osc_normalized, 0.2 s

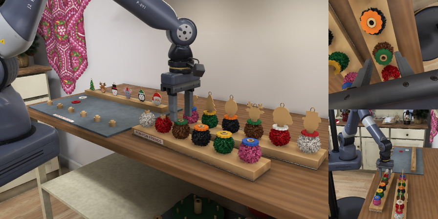R 338 -381 96, 0 1 -100, -94 34 1, 49. Base. Camera -386 -686 348, 86 42 -29, 43 -90 -3

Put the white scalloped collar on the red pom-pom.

[0.055, 0.118, 0.082, 0.001, 0.001, -0.028, 0.11, 0.000, 0.000, 0.000]
